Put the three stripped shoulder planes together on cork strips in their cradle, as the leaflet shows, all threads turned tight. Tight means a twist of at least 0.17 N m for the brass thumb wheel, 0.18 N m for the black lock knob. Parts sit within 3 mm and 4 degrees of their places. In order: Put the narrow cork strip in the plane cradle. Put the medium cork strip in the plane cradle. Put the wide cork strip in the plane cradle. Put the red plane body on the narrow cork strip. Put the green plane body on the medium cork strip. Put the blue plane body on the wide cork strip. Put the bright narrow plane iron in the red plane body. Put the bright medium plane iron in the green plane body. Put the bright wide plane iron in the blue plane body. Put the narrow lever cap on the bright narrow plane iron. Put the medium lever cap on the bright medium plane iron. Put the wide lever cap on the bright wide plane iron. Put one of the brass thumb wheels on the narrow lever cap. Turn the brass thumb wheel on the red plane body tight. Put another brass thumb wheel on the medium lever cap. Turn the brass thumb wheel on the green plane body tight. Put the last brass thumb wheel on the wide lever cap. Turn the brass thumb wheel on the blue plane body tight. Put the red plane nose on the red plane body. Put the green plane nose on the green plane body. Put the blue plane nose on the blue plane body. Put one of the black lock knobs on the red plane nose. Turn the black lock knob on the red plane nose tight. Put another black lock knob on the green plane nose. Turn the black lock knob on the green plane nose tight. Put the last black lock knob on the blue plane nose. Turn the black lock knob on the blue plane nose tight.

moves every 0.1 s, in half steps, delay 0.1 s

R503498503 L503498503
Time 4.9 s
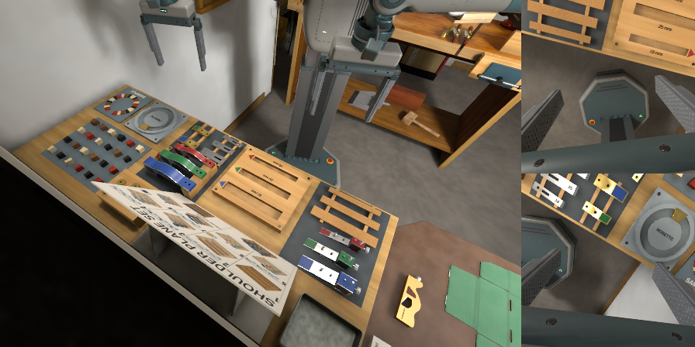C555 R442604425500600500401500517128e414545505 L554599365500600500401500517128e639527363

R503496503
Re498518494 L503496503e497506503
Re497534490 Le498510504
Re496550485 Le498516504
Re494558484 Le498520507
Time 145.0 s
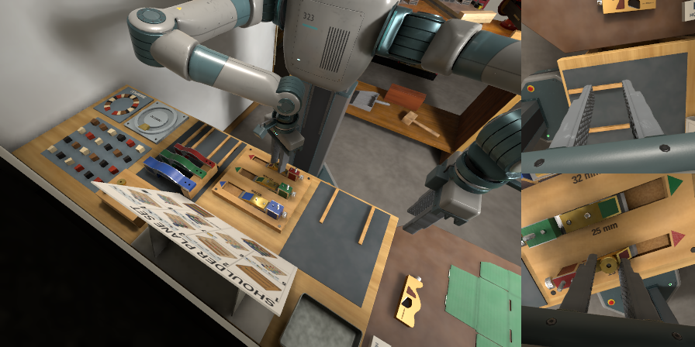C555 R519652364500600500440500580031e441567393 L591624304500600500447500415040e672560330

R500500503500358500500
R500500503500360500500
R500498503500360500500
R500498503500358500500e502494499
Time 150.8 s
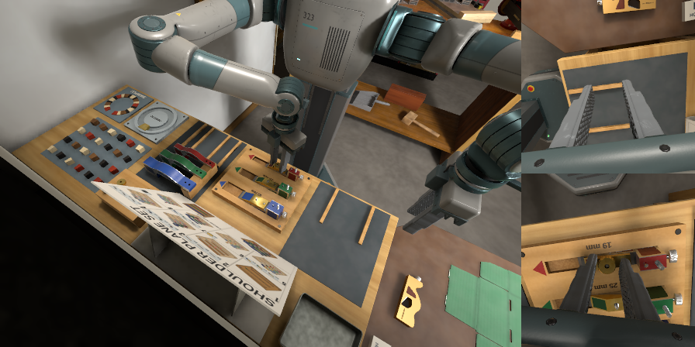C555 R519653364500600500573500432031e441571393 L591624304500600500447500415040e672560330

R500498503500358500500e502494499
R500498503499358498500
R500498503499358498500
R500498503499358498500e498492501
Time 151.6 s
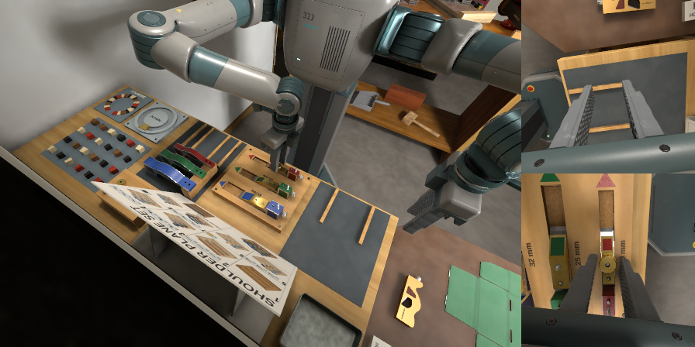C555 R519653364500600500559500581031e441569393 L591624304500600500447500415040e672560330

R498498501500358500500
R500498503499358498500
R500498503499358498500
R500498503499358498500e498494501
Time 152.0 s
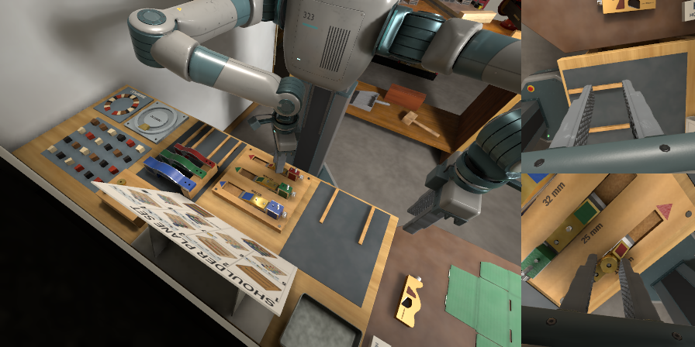C555 R519653364500600500478500598031e441568393 L591624304500600500447500415040e672560330

R500498503500358500500
R500498503498358501500
R500500503498358501500
R500498503500358500500
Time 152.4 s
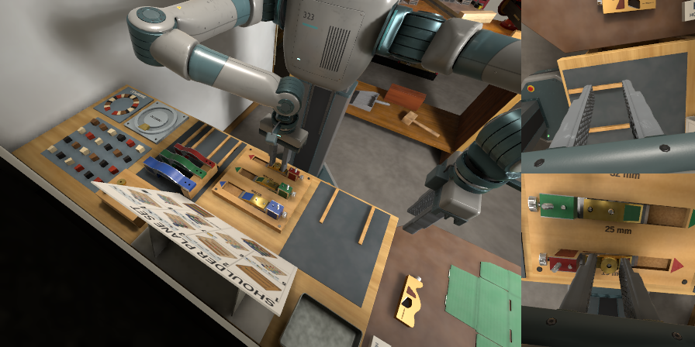C555 R519653364500600500413500549031e441567393 L591624304500600500447500415040e672560330

R498498504500360500500e500494500
R500498503500360500500
R500498503500366500500
R500500503500404500500
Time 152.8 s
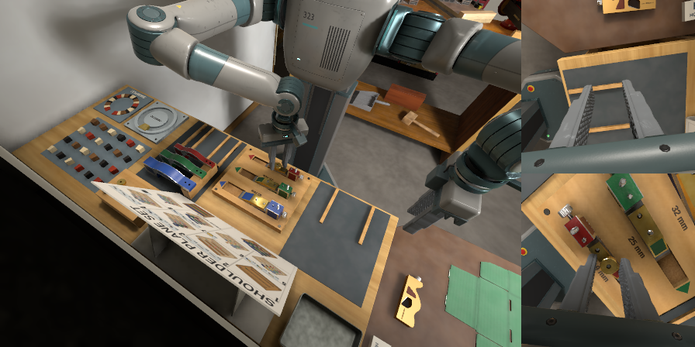C555 R519653364500600500406500467031e441566393 L591624304500600500447500415040e672560330

hold
hold
hold
hold
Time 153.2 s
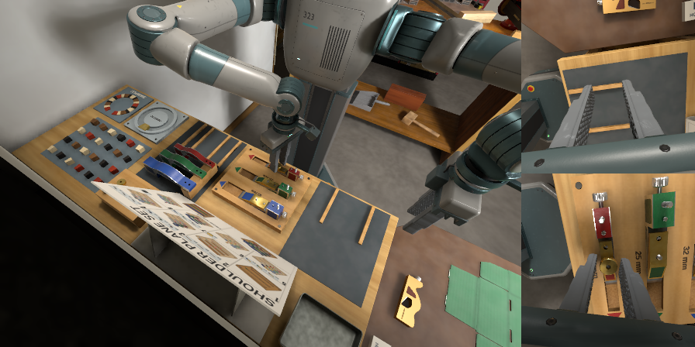C555 R519653364500600500427500431031e442566393 L591624304500600500447500415040e672560330

R500498503498500501469
hold
hold
hold
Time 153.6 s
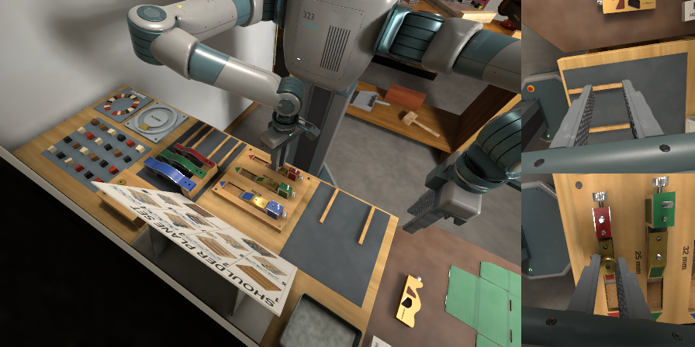C555 R519653364500600500427500431022e442566392 L591624304500600500447500415040e672560330

R500498503500508500500
R500498503500546500500
R500498503500592500500e500498500
R500498503500626500500
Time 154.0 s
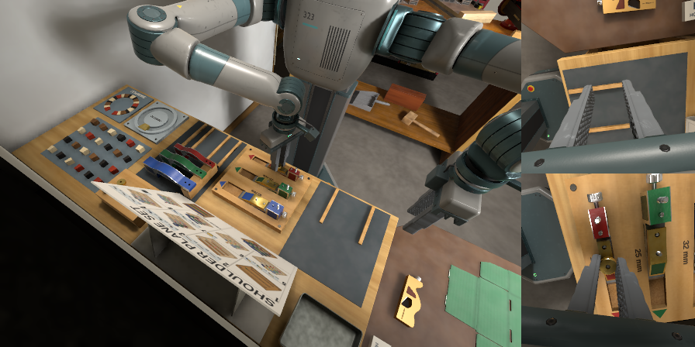C555 R519653364500600500418500442021e442566392 L591624304500600500447500415040e672560330

R500498503500638500500
R500498503500640500500
R500498503500642500500
R500498503500642500500e500506500
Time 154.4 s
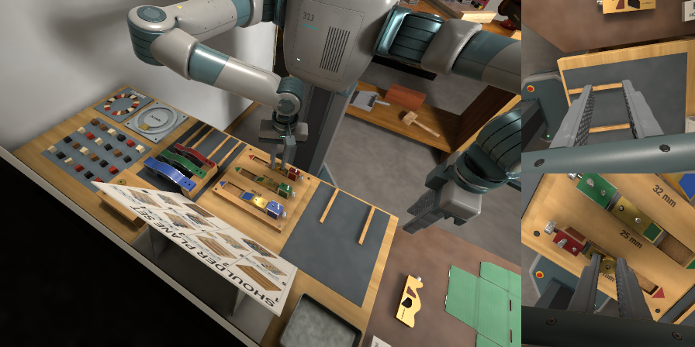C555 R519653364500600500402500519021e442566393 L590624304500600500447500415040e672560330

R501498502500642500500
R503498503500642500500
R503498503500642500500
R503498503499642498500e500506500
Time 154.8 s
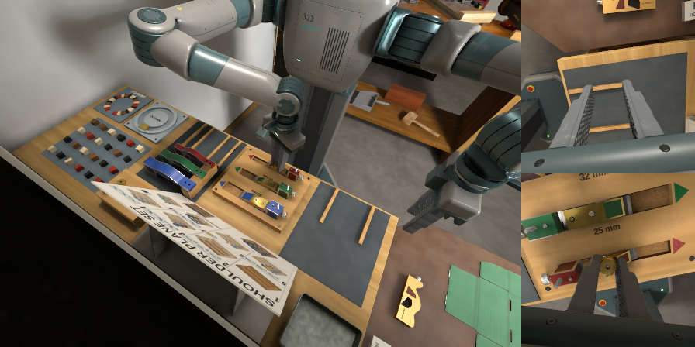C555 R519653364499600500450500586021e441567393 L590624304500600500447500415040e672561330

R503498503499642498500
R503498500499642498500
R503498500499642498500
R503498500499642498500e500508500
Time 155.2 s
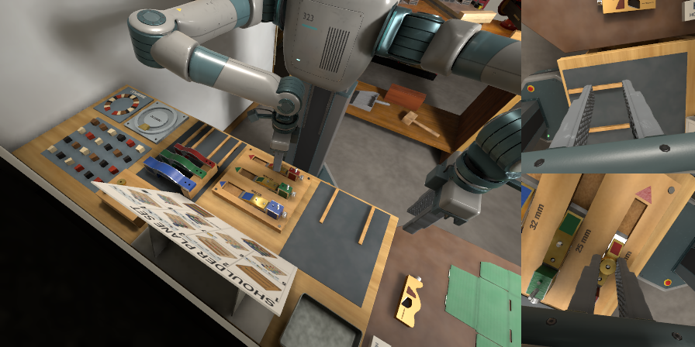C555 R519653364499600500531500595021e441568393 L590624304500600500447500415040e672560330

R503498500499642498500
R503498500499642498500
R503498500499642498500
R503498500499642498500e498510501
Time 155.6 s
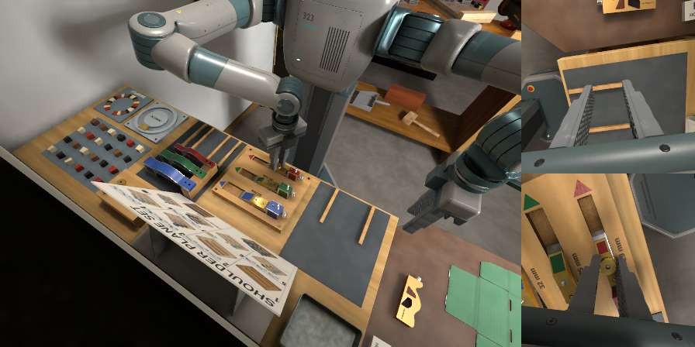C555 R519653365499600500592500540021e441569393 L591624304500600500447500415040e672560330

R503498500499642498500
R503498500499642498500
R502498499500642500500
R500498500500642500500e500506500
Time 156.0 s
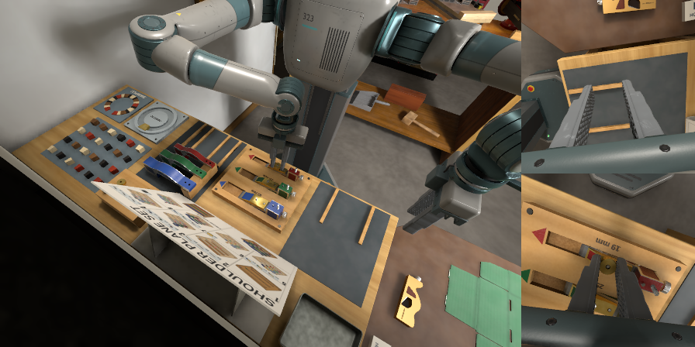C555 R519653365500600501591500458021e441571393 L591624304500600500447500415040e672560330

R500498500498642501500
R500498500497642500500
R500498500498634501500
R500498500500596500500
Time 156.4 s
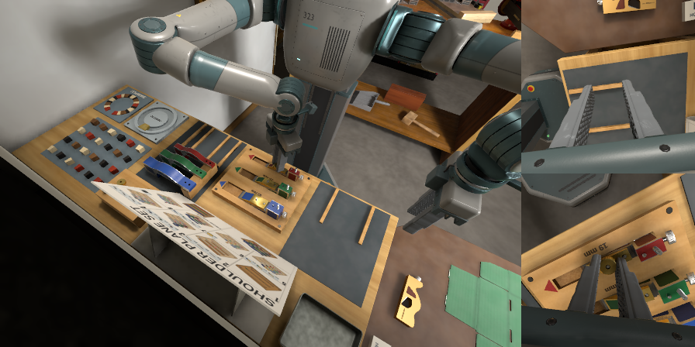C555 R519653364500600500529500404021e441572393 L591624304500600500447500415040e672560330

hold
hold
R500498503
hold
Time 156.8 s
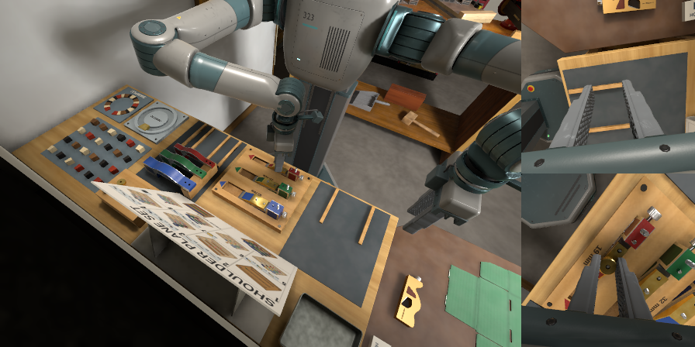C555 R519653364500600501497501400021e441573393 L591624304500600500447500415040e672560330

R500498503497500500510
hold
hold
hold
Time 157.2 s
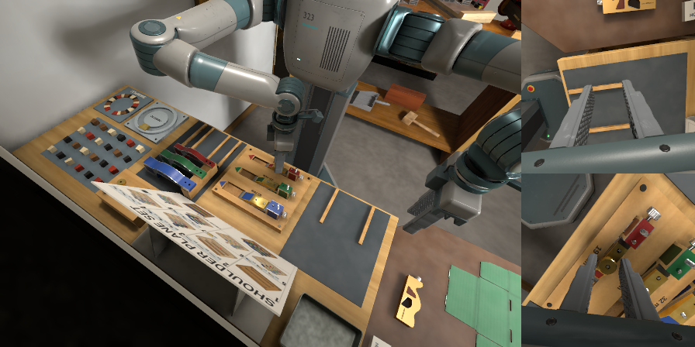C555 R519653364500600500497500400031e440573393 L591624304500600500447500415040e672560330

R500498503500492500500
R500498503500452500500
R500498503500408500500e502488499
R500498503500374500500
R498498501500362500500
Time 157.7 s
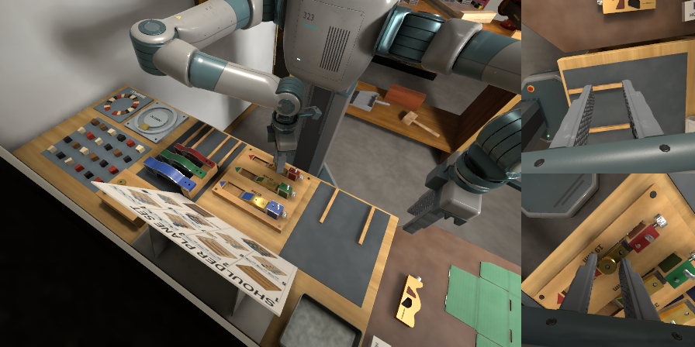C555 R519653364500600500520500402031e440573393 L591624304500600500447500415040e672560330

R500498503500358500500
R500498503500358500500
R500498503500358500500e502494499
R500498503500358500500
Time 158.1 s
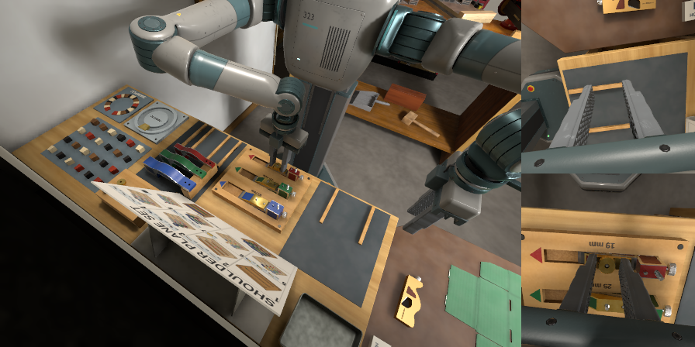C555 R519653364500600500586500449031e441571393 L591624304500600500447500415040e672560330

R498498501499358498500e498492501
R500498503499358498500
R498498504499358498500
R498500504500358500500
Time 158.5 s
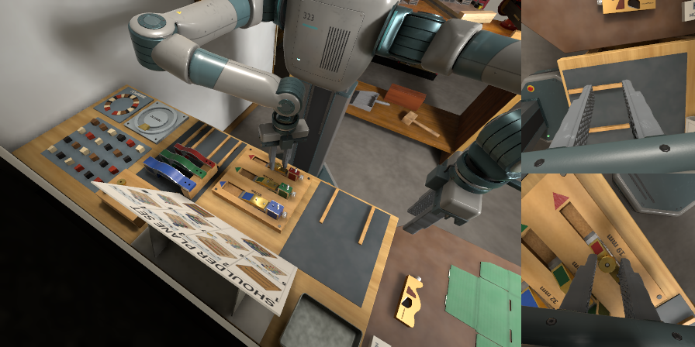C555 R519653364500600500595500530031e441570393 L591624304500600500447500415040e672560330

R500500503500358500500e502492499
R500498503500360500500
R500498503500358500500
R500498503500358500500
